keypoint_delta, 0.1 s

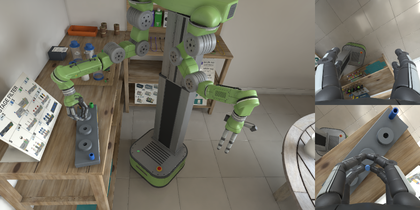R -356 835 759, 29 92 -26, -55 -6 -83, 0, tips 18 -8 146, 18 5 146, -18 13 146, -18 -13 146. L 399 758 604, 0 100 0, -50 0 -87, 126, tips 18 74 147, 18 -74 147, -18 -74 147, -18 74 147. Base. Camera 965, 5 68 73, 100 -8 0

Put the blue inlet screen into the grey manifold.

R522503454500499496499499497t500502499i500496499m500497499r500503499 L500500500 B500500500
